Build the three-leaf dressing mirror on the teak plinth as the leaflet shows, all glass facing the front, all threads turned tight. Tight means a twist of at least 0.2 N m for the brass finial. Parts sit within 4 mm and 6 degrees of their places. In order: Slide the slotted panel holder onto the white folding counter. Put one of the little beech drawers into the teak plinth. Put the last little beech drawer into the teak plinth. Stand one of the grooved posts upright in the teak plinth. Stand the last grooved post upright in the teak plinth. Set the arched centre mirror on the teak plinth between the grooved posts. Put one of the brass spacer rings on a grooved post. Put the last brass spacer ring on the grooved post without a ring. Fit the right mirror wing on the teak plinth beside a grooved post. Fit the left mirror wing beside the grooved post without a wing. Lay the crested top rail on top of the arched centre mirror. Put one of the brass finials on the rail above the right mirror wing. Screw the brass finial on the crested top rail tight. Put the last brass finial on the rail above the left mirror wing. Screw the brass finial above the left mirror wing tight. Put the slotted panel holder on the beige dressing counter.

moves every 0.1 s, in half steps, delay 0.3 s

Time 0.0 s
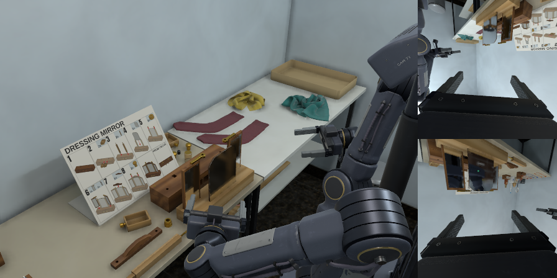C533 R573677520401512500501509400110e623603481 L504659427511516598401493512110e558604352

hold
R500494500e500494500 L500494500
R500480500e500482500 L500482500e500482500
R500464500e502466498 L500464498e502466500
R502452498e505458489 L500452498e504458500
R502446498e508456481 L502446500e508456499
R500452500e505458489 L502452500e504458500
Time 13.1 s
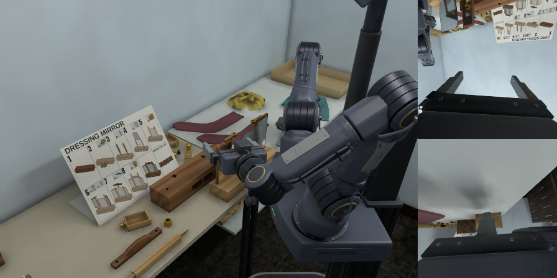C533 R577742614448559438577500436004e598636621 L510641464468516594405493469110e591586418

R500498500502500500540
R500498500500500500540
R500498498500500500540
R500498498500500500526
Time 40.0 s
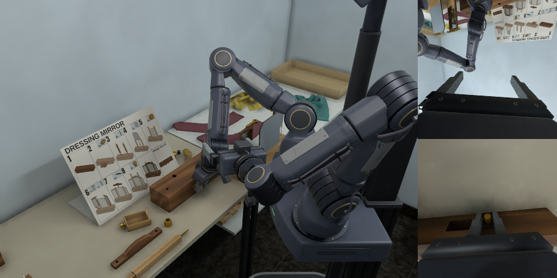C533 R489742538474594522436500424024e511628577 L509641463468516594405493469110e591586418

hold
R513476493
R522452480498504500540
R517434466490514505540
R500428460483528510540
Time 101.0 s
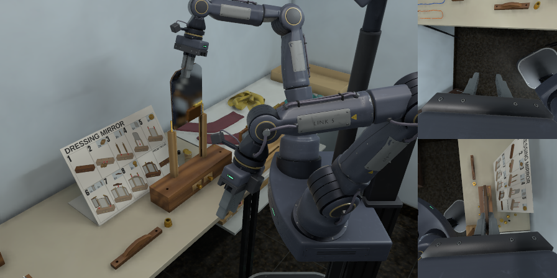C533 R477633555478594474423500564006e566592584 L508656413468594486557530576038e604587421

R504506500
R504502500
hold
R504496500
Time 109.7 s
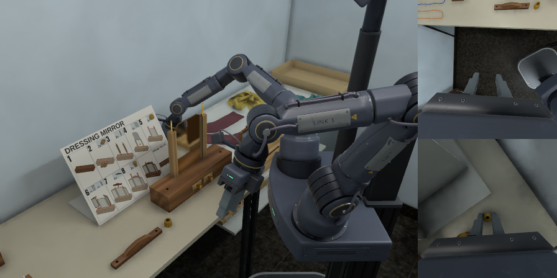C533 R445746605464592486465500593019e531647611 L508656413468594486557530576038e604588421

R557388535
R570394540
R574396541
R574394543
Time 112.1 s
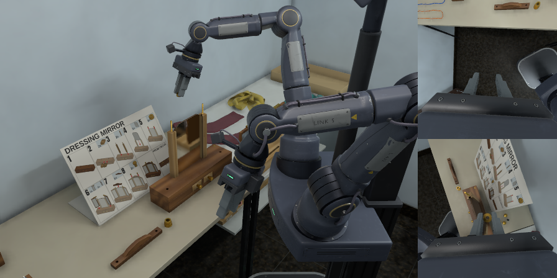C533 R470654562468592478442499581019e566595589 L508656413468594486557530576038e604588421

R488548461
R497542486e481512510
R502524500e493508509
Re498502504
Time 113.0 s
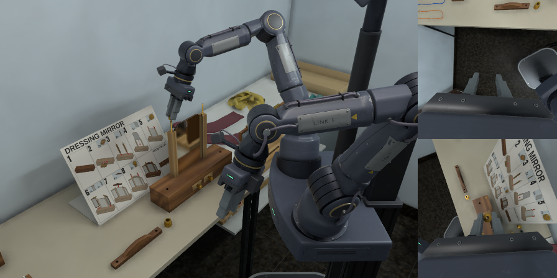C533 R464665541468592477442501581019e552599590 L508656413468594486557530576038e604587421

R502498500
hold
R500502498500500502500
R498506496
R500508498
R502510500
R502510500
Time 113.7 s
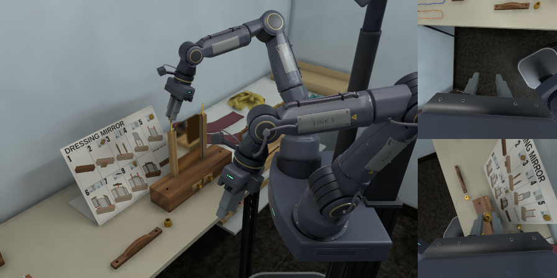C533 R464666541468592477442500581019e552599590 L508656413468594486557530576038e603587421

R502510500
R504510500
R504510500
R502510500502502502500
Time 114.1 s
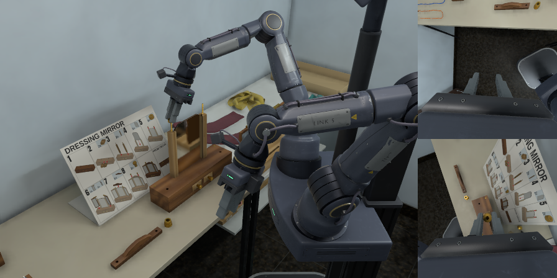C533 R464668540468592477442500582019e551600590 L508656413468594486557530576038e603587421

R502510500
R502508500500500500500
R502510500
R502510500
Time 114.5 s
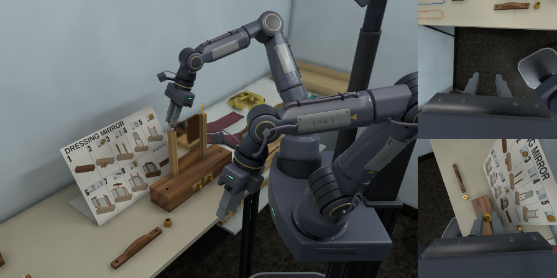C533 R464671540467592478443499582019e551600590 L508656413468594486557530576038e603587421

R504510500
R504508500
R502508500
R502510500
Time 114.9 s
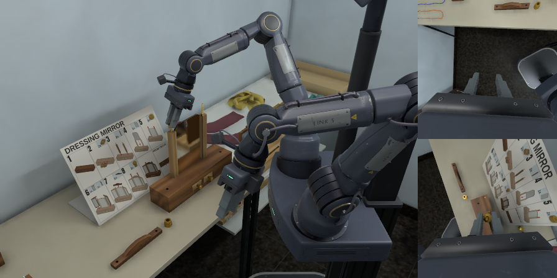C533 R464673540467592477443500582019e550601591 L508656413468594486557530576038e603587421

R502510500
R502510500
R504510500
R504510500
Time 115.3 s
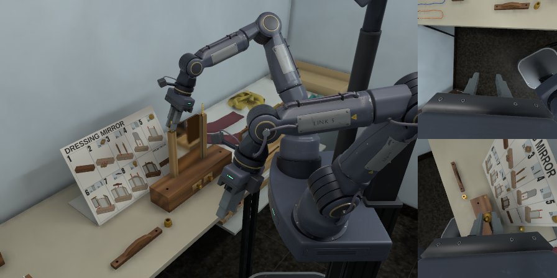C533 R464676540467592477443500582019e549601591 L508656413468594487557530576038e603587421

R502508500
R502504500
R502498500
hold
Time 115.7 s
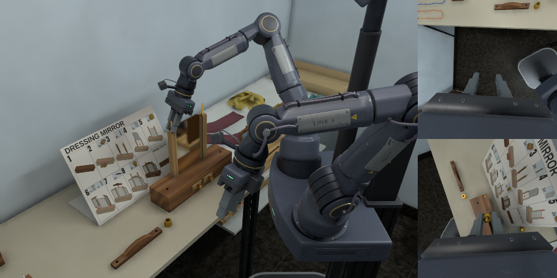C533 R464678540467592477442499582019e548602591 L508656413468594487557530576038e603587421

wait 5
R502498500500500500510
hold
hold
hold
hold
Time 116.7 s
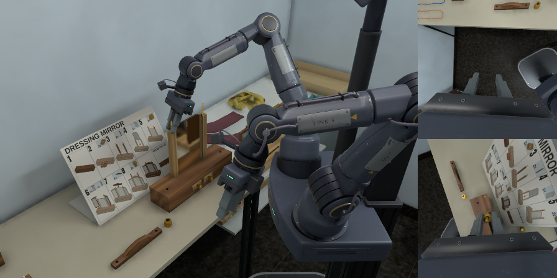C533 R464678540467592478442500582019e548602591 L508656413468594486557530576038e603587421

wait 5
R504500502
hold
hold
R504494500
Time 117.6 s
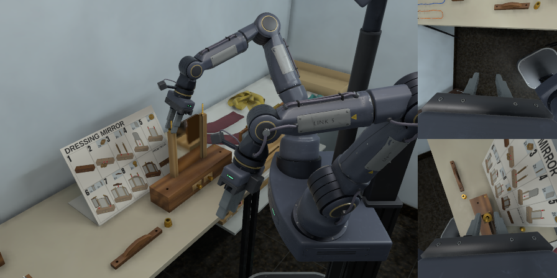C533 R464678540467592478442500582029e548602591 L508656413468594487557530576038e603587421

R513472505
R521446512500500502515
R528424520502500502500
R530412521
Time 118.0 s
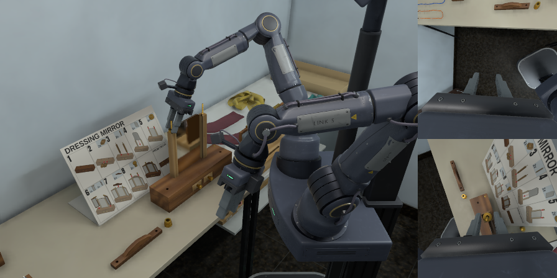C533 R464677541468592477442500582029e549602591 L508656413468594486557530576038e603587421

R514424519504500498500
R492448523506502497500
R481480558510502499500
R483502596512504499500
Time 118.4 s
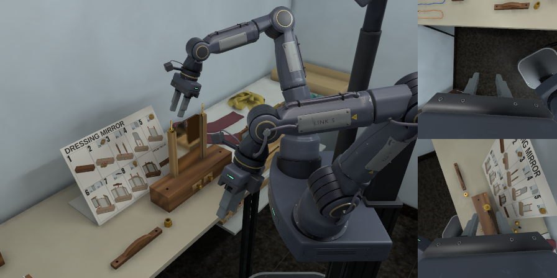C533 R470659545467592479443498582044e560595587 L508656413468594487557530576038e603587421

R489520622514506499500e504512520
R494534631518506498500
R505550624518504498500
R517568615516504499500
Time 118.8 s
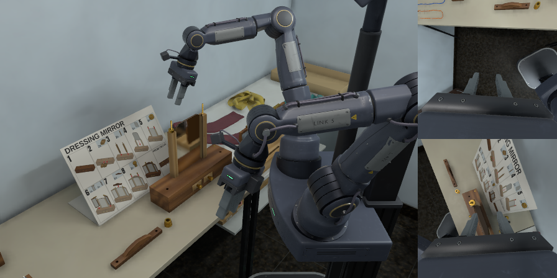C533 R466657560468594486445493583044e560595588 L508656413468594487557530576038e603587421

R529586598510502497500
R537596579504502498500
R548608564500500496500e511522531
R552612545496498496500e509528537
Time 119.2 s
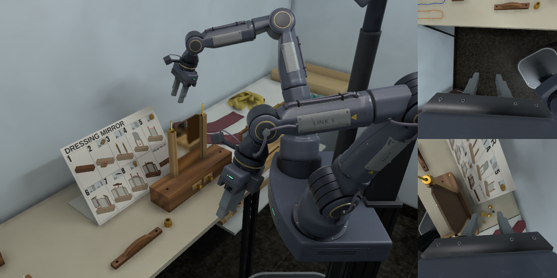C533 R467670586469595498447484583044e562598592 L508656413468594487557530576038e603587421

R557616531492496497500e508534541
R560616521487496495500
R562618518486496495500
R558616517488496497500
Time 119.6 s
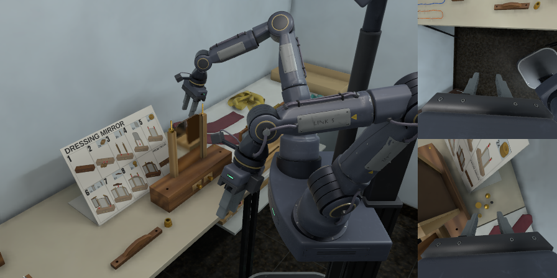C533 R477694598472596496446487583044e564602599 L508656413468594487557530576038e603588421

R543610510490496497500
R524600504494496497500
R510578497496498498500
R497552492
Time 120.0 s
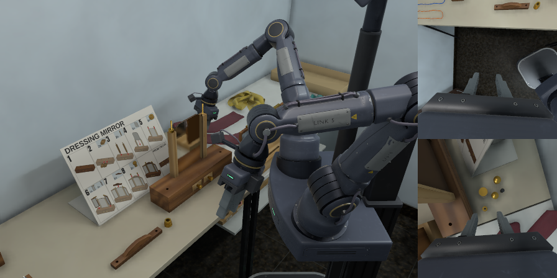C533 R490720602475596486443497582044e565613609 L508656413468594487557530576038e603587421

R495522494e489520509
hold
R502498500
hold
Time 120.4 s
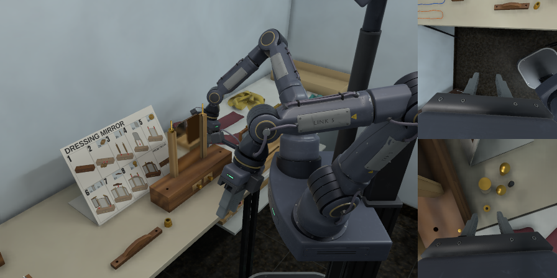C533 R491735602476595483442500581044e561623616 L508656413468594486557530576038e603587421

hold
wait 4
R493522493
R487546487
R487552485
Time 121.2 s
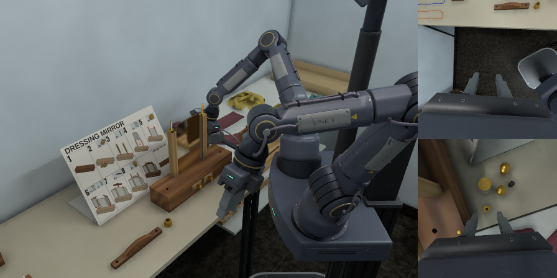C533 R491735602476596483442500581044e561624616 L508656413468594486557530576038e603587421

R491542489
R495524492
hold
hold
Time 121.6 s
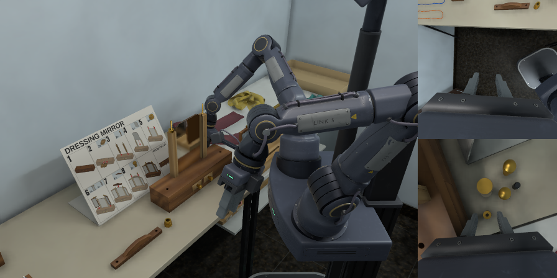C533 R488744600476596483442500581044e555630617 L508656413468594486557530576038e603587421

hold
R502498500500500500460
R502498500500500500460
R502498500500500500460
hold
R500498498500500500460
hold
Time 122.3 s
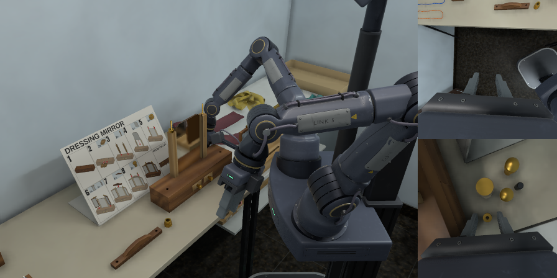C533 R488746599476596483442500581044e553632618 L508656413468594486557530576038e603587421

hold
R502498500
hold
hold
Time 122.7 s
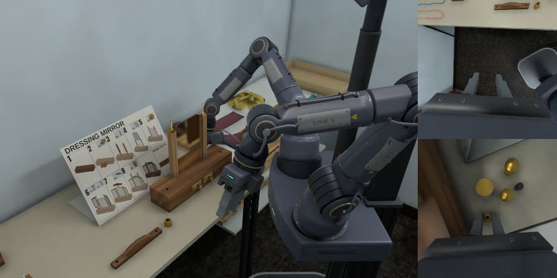C533 R487746599476596483442500581019e553632617 L508656413468594486557530576038e603587421

hold
R502470500
R502438498
R504402496500504500500
R503378492500506500500
R503366490500508500500e548420457
R503364488500510500500e550422451
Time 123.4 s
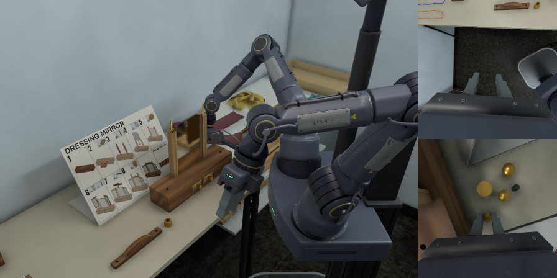C533 R487740599476596483442500581019e555628616 L508656413468594486557530576038e603587421

R505366487500512500500e545426444
R503364486500512500500
R503366486498512500500
R503362486498512500500
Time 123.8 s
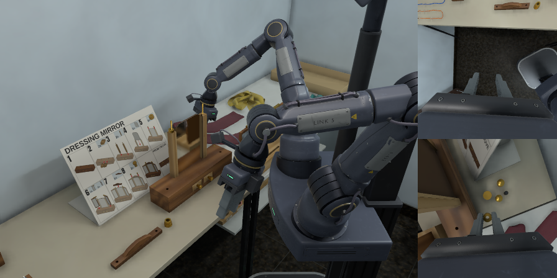C533 R488713597475596485447499585019e565610607 L508656413468594486557530576038e603587421

R504368480500512500500
R505372467500512500500
R511390441500512500500
R515416418498510500500
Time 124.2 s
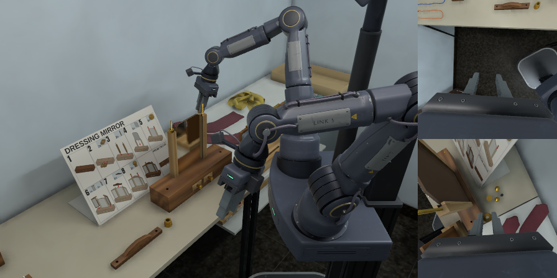C533 R488684595474596487455500589019e574595591 L508656413468594486557530576038e603587421

R515462418498506500500
R512502435500504500500
R506528461e503498484
R503536486500502500500e495502507
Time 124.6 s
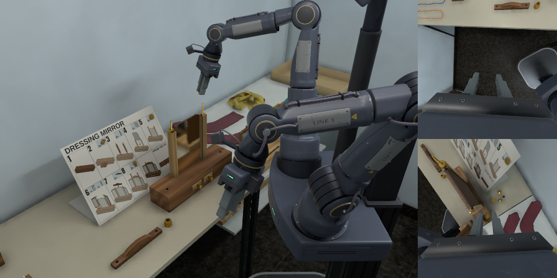C533 R490660582472596490463500593019e580585570 L508656413468594486557530576038e603587421

R502524500e495504513
R502508502e499502506
hold
hold
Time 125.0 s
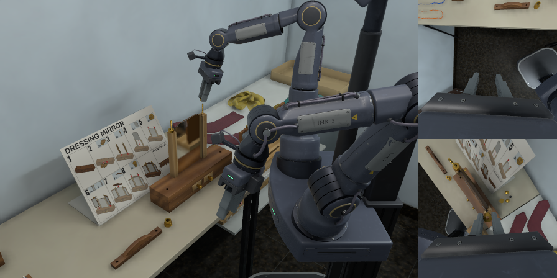C533 R492664573472596490465499594019e581583565 L508656413468594487557530576038e603587421

hold
hold
hold
R502500502
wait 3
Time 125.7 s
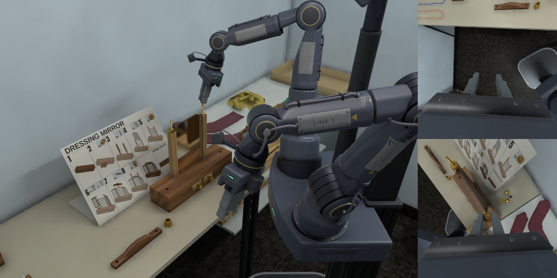C533 R492665573472596490465499594019e581584566 L508656413468594487557530576038e603587421

R500502500498500500500
R498506498
R498508500
R500510500
R502510500
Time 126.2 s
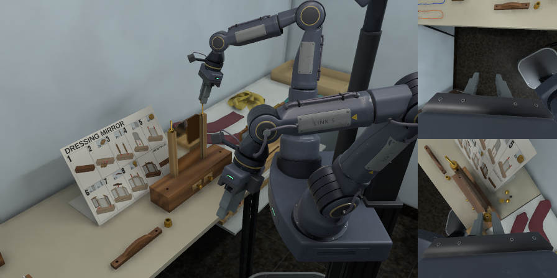C533 R491666573472596490465500594019e581584567 L508656413468594487557530576038e603587421

R502510500
R502510500
R502510500
R502510500
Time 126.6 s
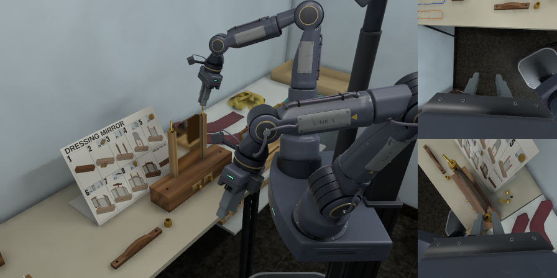C533 R491668573472596489465500594019e580585569 L508656413468594487557530576038e603587421

R502510500
R502510500
R502510500
R502510500
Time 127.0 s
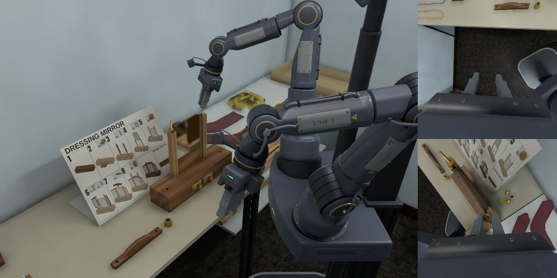C533 R491671573472596489465500594019e580585571 L508656413468594487557530576038e603587421

R502510498
R502510500
R500510500
R500510500
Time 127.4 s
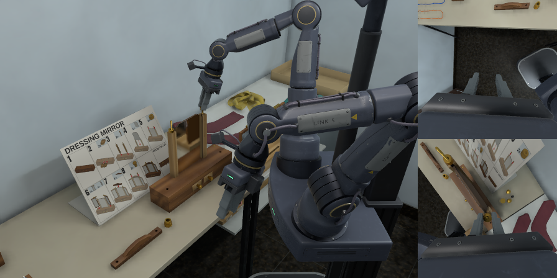C533 R491673573472596489465500594019e579586573 L508656413468594487557530576038e603587421

R502510500
R502510500
R502510500
R502510500
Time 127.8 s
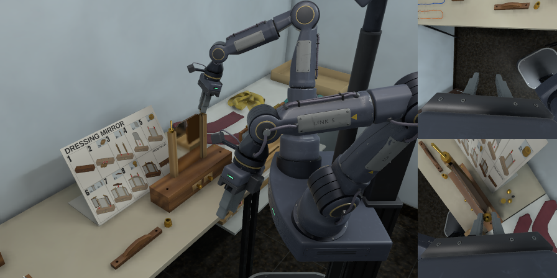C533 R491676573472596489465500594019e578587576 L508656413468594487557530576038e603587421

R502510500
R502508500
R502498500
hold
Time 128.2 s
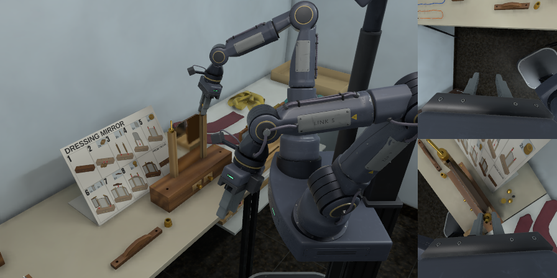C533 R491678573472595490465500594019e578588577 L508656413468594487557530576038e603587421

hold
hold
hold
hold
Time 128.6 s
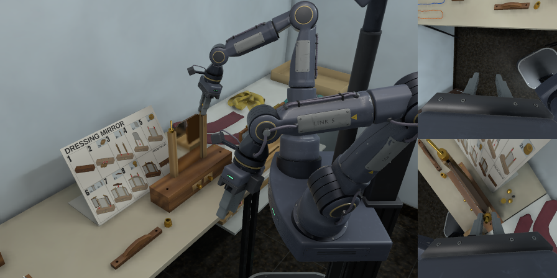C533 R491678573472596490465500594019e578588577 L508656413468594486557530576038e603587421

R502500500500500502510
hold
R502498500500500500500
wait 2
R502500500
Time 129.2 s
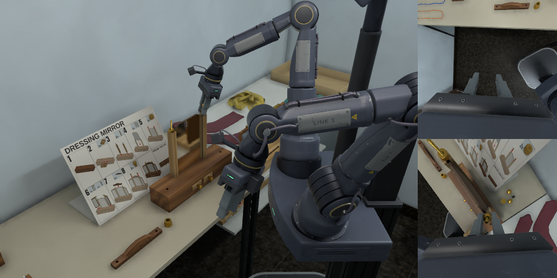C533 R491678573472595489465500594019e578587577 L508656413468594486557530576038e603587421

hold
hold
hold
hold
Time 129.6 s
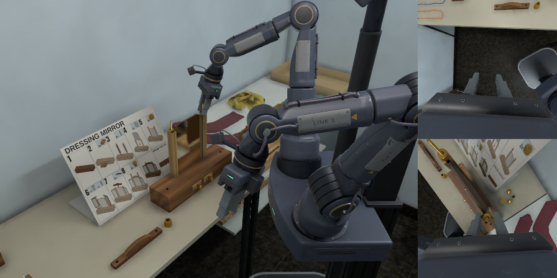C533 R491678573472595489465500594029e578587577 L508656413468594486557530576038e603587421

R510472503
R521444506500500500503
R533420513504498500500
R546414520508496497500
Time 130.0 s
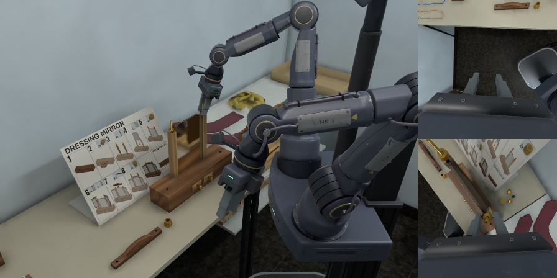C533 R491678573472595489465500594029e578587577 L508656413468594486557530576038e603587421

R570442536516492497500
R591478554524488496500
R606504564528486493500
R609512566529486491500e530506429
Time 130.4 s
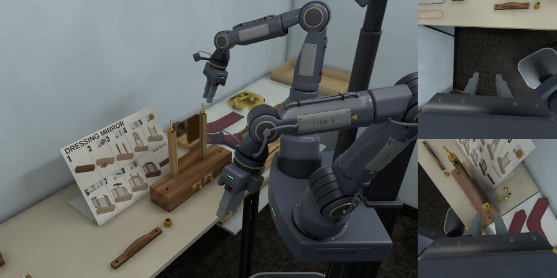C533 R498663576473596492464498593032e583582556 L508656413468594486557530576038e603587421

R613514570531484487500e522508436
R613514568529484483500e518508452
R617516568522482480500e514506473
R615516566514482477500e505502491
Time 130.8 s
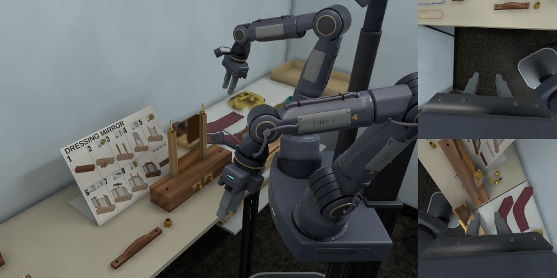C533 R519661589476597508455482587032e591582538 L508656413468594486557530576038e603587421

R616520564506482473500e495498513
R614526562497480470500e487494529
R616534560493480470500e480492546
R610544556491482473500e475492557
